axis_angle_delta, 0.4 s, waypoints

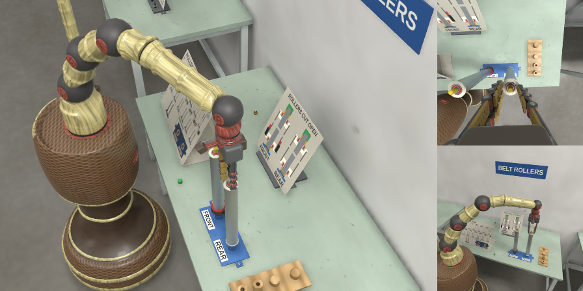R 653 -354 388, 1 0 -100, 48 -88 0, 35. Base. Camera 805 -1279 1539, -13 67 -73, 99 16 -3

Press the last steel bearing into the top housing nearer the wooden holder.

position: 0.0 0.0 0.4; rotation: -0.08 -0.28 -0.96 0.4
base: 0.0 0.1 0.0
